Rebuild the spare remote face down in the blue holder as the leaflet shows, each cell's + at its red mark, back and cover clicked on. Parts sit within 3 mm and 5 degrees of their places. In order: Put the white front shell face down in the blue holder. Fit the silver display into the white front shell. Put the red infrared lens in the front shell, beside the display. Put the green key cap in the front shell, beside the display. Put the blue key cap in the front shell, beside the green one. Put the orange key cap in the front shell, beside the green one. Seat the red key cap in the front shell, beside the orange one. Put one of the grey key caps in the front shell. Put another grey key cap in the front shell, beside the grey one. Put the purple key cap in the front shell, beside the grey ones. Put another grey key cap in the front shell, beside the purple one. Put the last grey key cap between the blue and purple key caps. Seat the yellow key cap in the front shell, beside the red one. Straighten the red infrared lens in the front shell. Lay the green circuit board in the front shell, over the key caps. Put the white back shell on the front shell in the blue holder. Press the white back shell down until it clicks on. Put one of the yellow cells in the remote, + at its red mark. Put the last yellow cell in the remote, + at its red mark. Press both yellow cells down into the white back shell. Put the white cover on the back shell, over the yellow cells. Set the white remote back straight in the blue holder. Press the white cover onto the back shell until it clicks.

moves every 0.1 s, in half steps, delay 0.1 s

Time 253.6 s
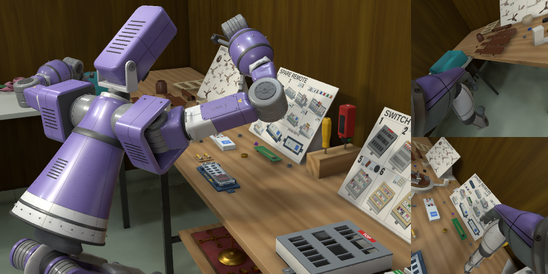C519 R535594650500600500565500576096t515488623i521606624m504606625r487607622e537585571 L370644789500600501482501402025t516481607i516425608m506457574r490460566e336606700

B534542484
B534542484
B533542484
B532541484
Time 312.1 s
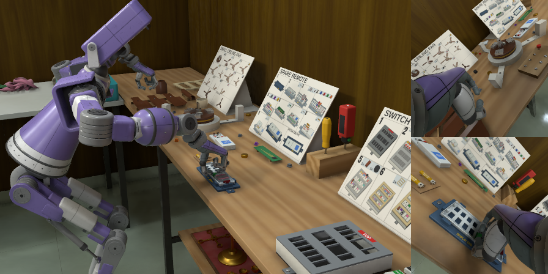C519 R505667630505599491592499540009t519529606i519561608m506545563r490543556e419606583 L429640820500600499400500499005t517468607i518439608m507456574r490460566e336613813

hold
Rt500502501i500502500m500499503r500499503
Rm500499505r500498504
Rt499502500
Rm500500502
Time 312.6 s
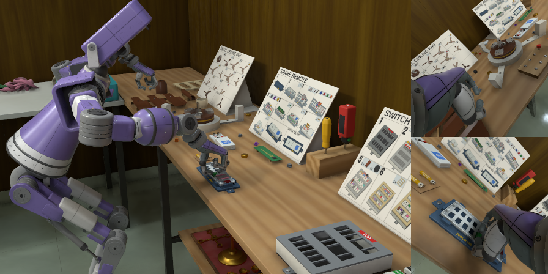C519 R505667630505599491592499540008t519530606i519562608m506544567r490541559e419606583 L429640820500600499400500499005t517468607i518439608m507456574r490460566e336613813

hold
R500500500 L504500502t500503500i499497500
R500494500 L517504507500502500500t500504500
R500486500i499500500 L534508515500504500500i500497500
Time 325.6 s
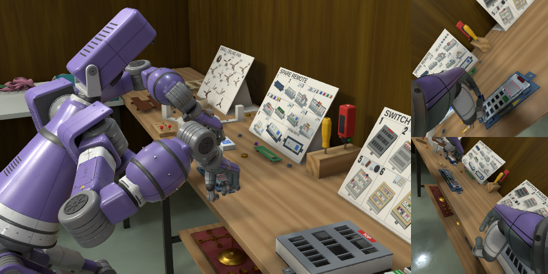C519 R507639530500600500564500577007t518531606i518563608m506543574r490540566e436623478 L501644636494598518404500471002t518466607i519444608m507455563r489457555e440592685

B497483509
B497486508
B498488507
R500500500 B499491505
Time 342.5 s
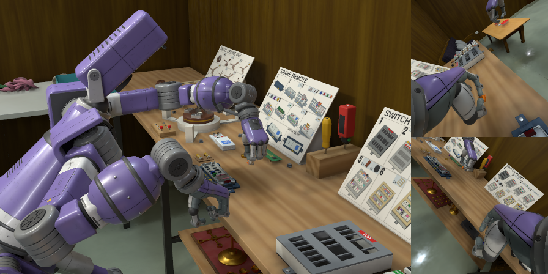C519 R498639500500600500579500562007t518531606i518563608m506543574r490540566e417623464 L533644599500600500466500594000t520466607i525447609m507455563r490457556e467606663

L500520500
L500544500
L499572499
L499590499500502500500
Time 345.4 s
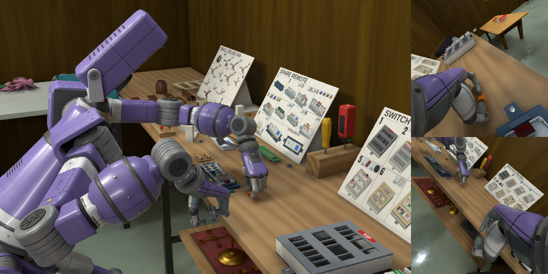C519 R498639500500600500579500562007t518531606i518563608m506543574r490540566e417623464 L532671598500600500467500594014t518474607i522434608m507457570r490458561e466620662

Lm499499504
Lt500499500i498500500
hold
Lm500500501r500500501
hold
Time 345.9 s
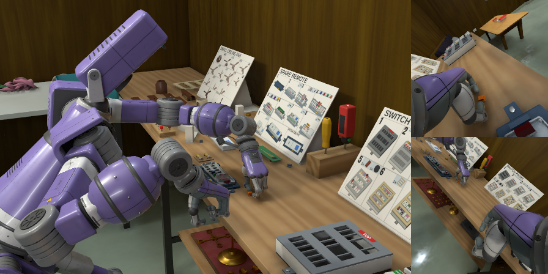C519 R498639500500600500579500562007t518531606i518563608m506543574r490540566e417623464 L532671598500600500467500594013t517473606i518433608m506456574r490460566e466620662

L500498500
L500492500
L499480501
L499464501500498500500
L498442507500492500500
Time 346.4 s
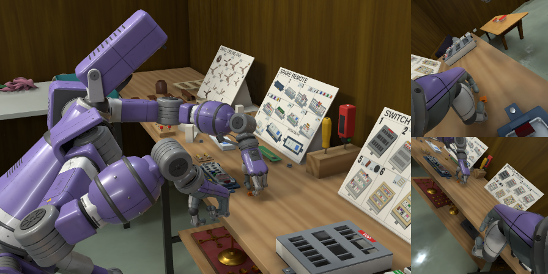C519 R498639500500600500579500562007t518531606i518563608m506543574r490540566e417623464 L532667598500600500466500594013t517473606i518433608m506456574r490460566e466618663

L493420514500484500500e491450529
L490414519500472500500e483444539
L487422522499460501500e479444543
L489440523499448501500e473446542
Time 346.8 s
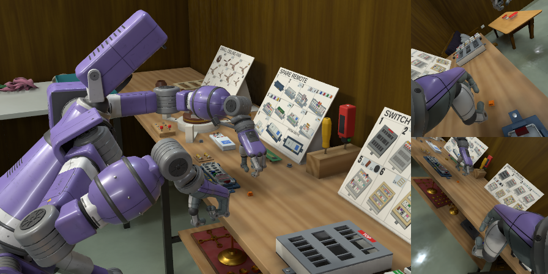C519 R498639500500600500579500562007t518531606i518563608m506543574r490540566e417623464 L531650602500600499449501586013t517473606i518433608m506456574r490460566e463607670

L490470522500440500500
L490484519500432500500
L490496516499432501500
L492494515500430500500
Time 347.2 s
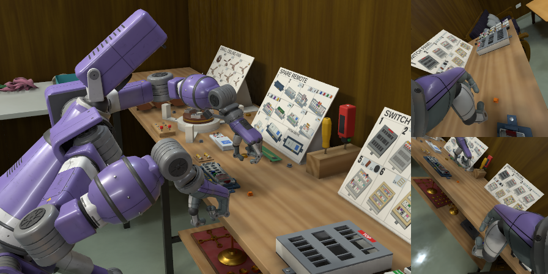C519 R498639500500600500579500562007t518531606i518563608m506543574r490540566e417623464 L529646606500600499416501554013t517473606i518433608m506456574r490460566e459599676

L492496515500430500500e497466497
L490496516500430500500
L492496518500428500500
L493494517500430500500
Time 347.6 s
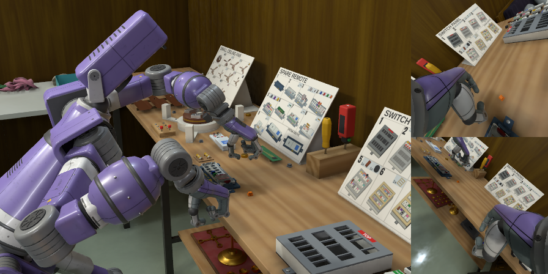C519 R498639500500600500579500562007t518531606i518563608m506543574r490540566e417623464 L527645610501600500400501508013t517473606i518433608m506456574r490460566e459593675

L492496515500434503500e515478471
L492496512500446503500
L495498507500462500500
L498500504500478500500
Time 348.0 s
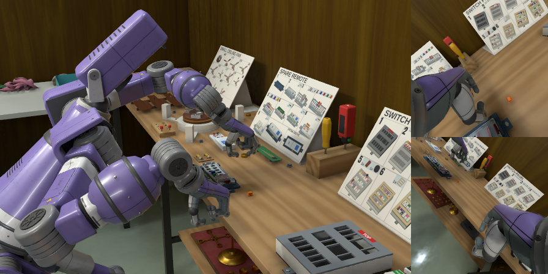C519 R498639500500600500579500562007t518531606i518563608m506543574r490540566e417623464 L525644612501600499405500469013t517473606i518433608m506456574r490460566e461590670

L500500503501490501500
hold
hold
hold
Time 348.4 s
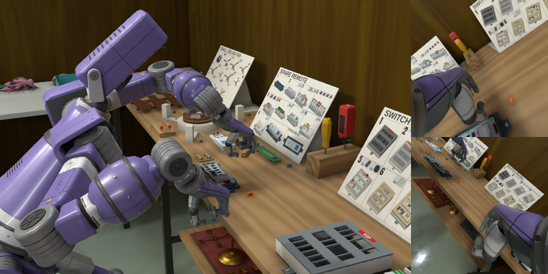C519 R498639500500600500579500562007t518531606i518563608m506543574r490540566e417623464 L525644613500600500406500465013t517473606i518433608m506456574r490460566e462590669

B500495500
B500487499
B500478499
B499474499
B499476499
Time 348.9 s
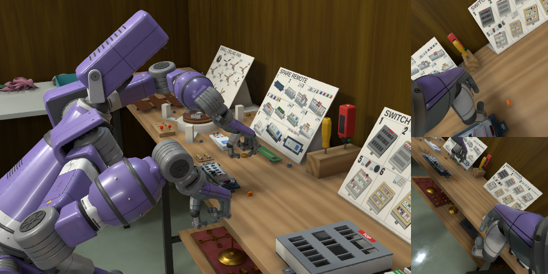C519 R500639494500600500579500562007t518531606i518563608m506543574r490540566e419623457 L528644607500600500406500465013t517473606i518433608m506456574r490460566e465590662

B500484499
hold
hold
hold
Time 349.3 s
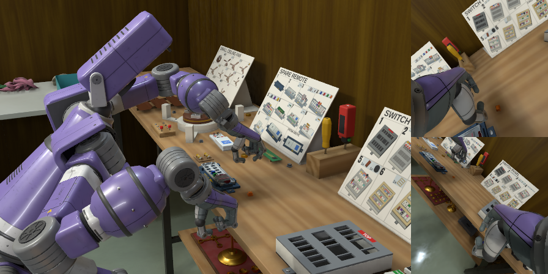C519 R502640488500600500579500561007t518531606i518563608m506543574r490540566e420623453 L530644601500600500406500465013t517473606i518433608m506456574r490460566e466590657

hold
hold
hold
hold
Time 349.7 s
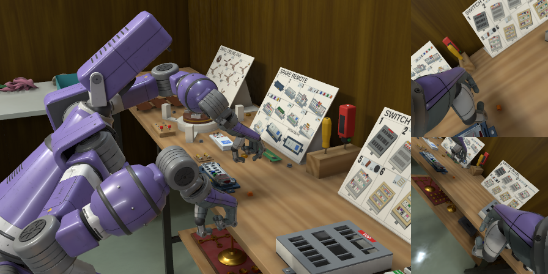C519 R501639488500600500579500561007t518531606i518563608m506543574r490540566e420623453 L529644601500600500406500465013t517473606i518433608m506456574r490460566e466590658

L500536500
L500570500t500498499i500503499m500500499r500500499
L499592499t500498500i500502500m501500500r501500500
L500582497i500502499r500500499e509540495
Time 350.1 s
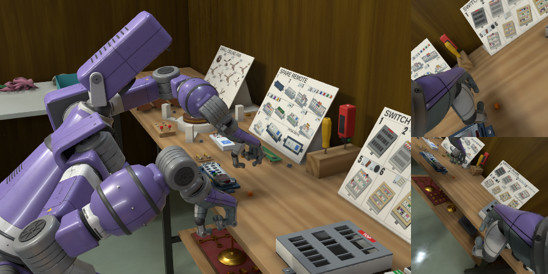C519 R501639488500600500579500561007t518531606i518563608m506543574r490540566e420623453 L529654602500600500406500465011t518472606i518434607m506456574r490460566e467597658

L499552499i500500501m500500501r500500501
hold
L500502500
hold
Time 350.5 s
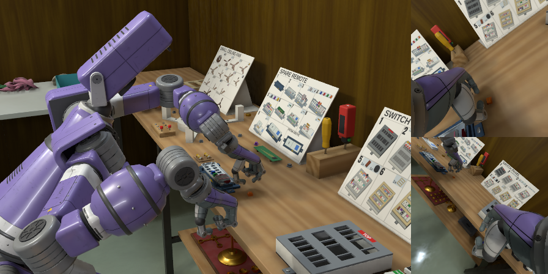C519 R501639488500600500579500561007t518531606i518563608m506543574r490540566e420623453 L529663601500600500406500465010t517471606i518435608m506456574r490460567e468600657

L500500500500502500500i500500499
L501504499500510500500r500500499
L504510496500518500500
L505520493500528500500
L506524492500534500500
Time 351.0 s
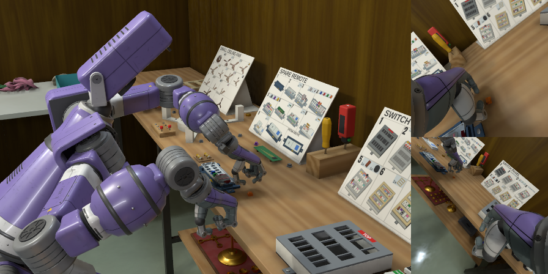C519 R501639488500600500579500561007t518531606i518563608m506543574r490540566e420623453 L530664601500600500403500474010t517471606i518435607m506456574r490460566e467601659

L505528493500526500500
L502528496500516500500
L500522497
L500514500
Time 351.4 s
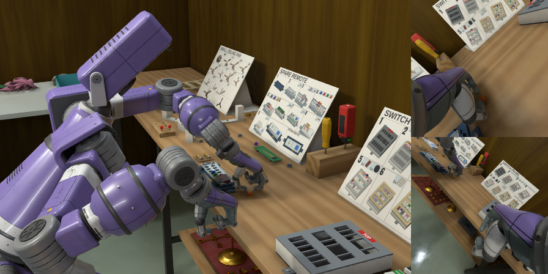C519 R501639488500600500579500561007t518531606i518563608m506543574r490540566e420623453 L531670599500600500401500490010t517471606i518435607m506456574r490460566e467605660

hold
hold
hold
Lt500495500i500504500
hold
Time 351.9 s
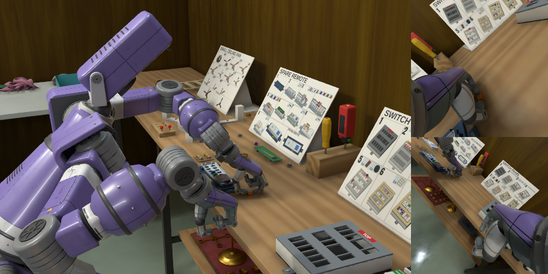C519 R501639488500600500579500561007t518531606i518563608m506543574r490540566e420623453 L531671599500600500401500490010t517471606i518435607m506456574r490460566e467605660

Li500505500
Li500505500
Li501505500
Lt500499500i501505500
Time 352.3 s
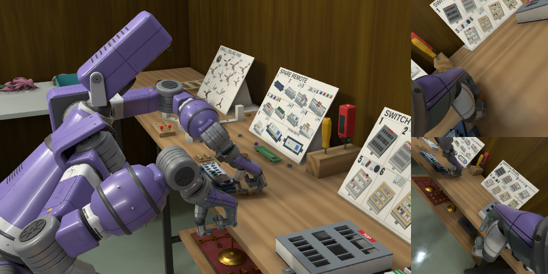C519 R501639488500600500579500561007t518531606i518563608m506543574r490540566e420623453 L531671599500600500401500490002t517466606i518440608m506456574r490460566e467605660

Lt500501500i500501500
Lt500499499i500502499m500500499
Lt501496497i501504497m500500497r500500497
Lt501493496i501506496
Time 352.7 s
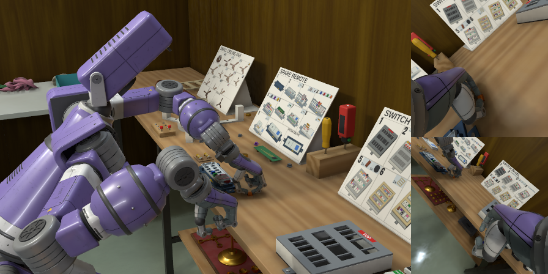C519 R501639488500600500579500561007t518531606i518563608m506543574r490540566e420623453 L531671599500600500401500490002t517466606i518442608m506456574r490460566e467605660

Lt501494497m500500497r500500497
Lt500493497i501507496m500500497r500500497
Lm500500497
Lm500500497r500500497
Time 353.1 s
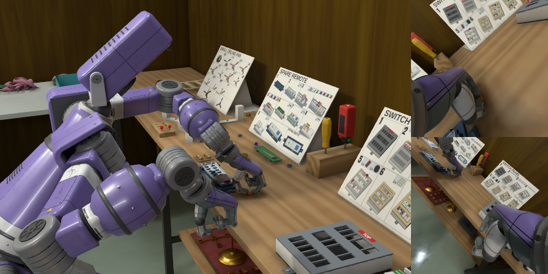C519 R501639488500600500579500561007t518531606i518563608m506543574r490540566e420623453 L531671599500600500401500490001t518466606i518443607m506456570r490460561e467605660

Lm500500497r500499497
hold
L500498500m500500497r500499498e500492500
L500492500e500488500
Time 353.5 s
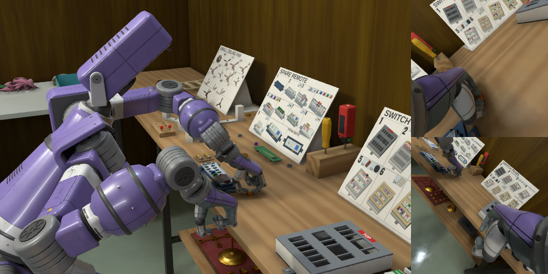C519 R501639488500600500579500561007t518531606i518563608m506543574r490540566e420623453 L531671599500600500401500490001t518466606i518443607m506456566r490459558e467605660

L500482500m500500497r500499498e499486501
L498466504e497480503
L497448508e491470511
L490434516503498500500m500499499r500499499e486460515
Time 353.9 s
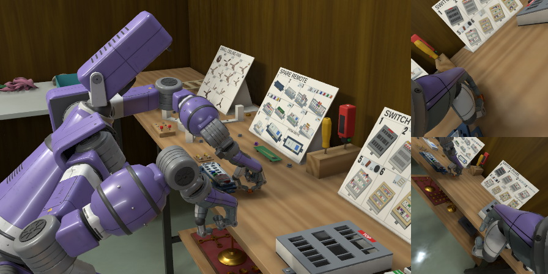C519 R501639488500600500579500561007t518531606i518563608m506543574r490540566e420623453 L530666600500600500401500490001t517466606i518443607m506456563r490458556e466601661

L483426526506494500500e484452515
L475428538508490501500
L465440555511486504500
L458466567514484504500
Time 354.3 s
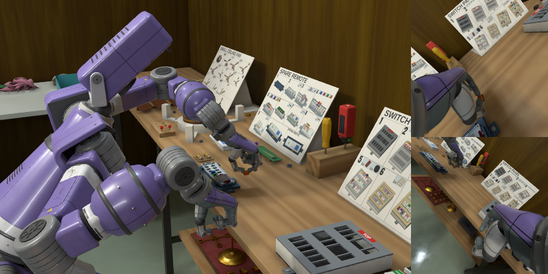C519 R501639488500600500579500561007t518531606i518563608m506543574r490540566e420623453 L526651606500600504401501485001t517466606i518443607m506455562r490457555e461591666

L454492575515482505500e467478532
L453520576515482505500
L456542574514484507500
L459554565511488504500
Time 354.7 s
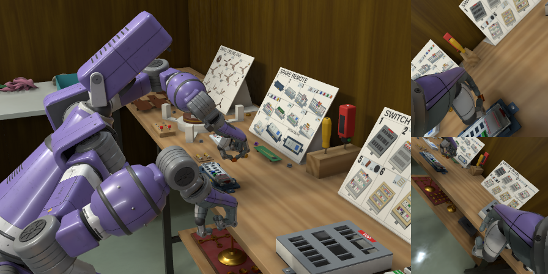C519 R501639488500600500579500561007t518531606i518563608m506543574r490540566e420623453 L517651622496599514404500473001t517466606i518443607m506455562r490457555e454590673

L467556550507494502500
L478548533e483520520
L486538523501498501500
L492522512
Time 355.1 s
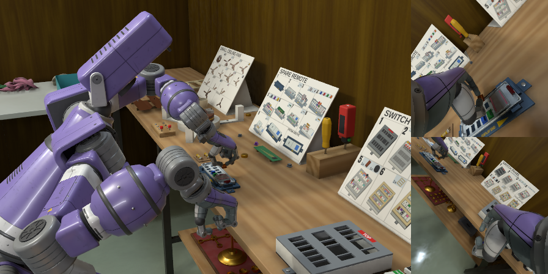C519 R501639488500600500579500561007t518531606i518563608m506543574r490540566e420623453 L511661632494598518405500469001t517466606i518443607m506455562r490457555e450595678

L497510505
hold
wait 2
L499504501500498500500
L499510501500494500500
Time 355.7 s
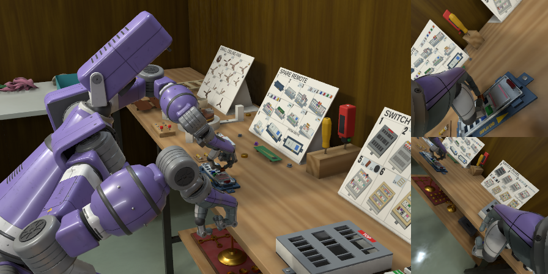C519 R501639488500600500579500561007t518531606i518563608m506543574r490540566e420623453 L510664633494598518405500468001t517466606i518443607m506455562r490457555e450596678

L499514501
L500514500
L499510499
L496506498
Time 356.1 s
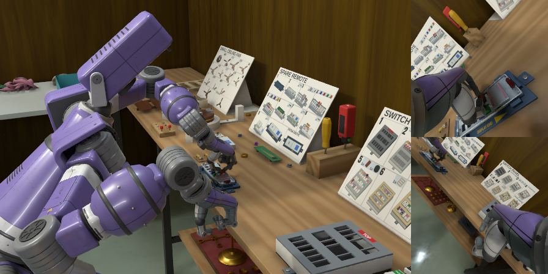C519 R501639488500600500579500561007t518531606i518563608m506543574r490540566e420623453 L510666633493598518406500466001t517466606i518443607m506455562r490457555e451597678

L496504498
L496502498
hold
L500500500
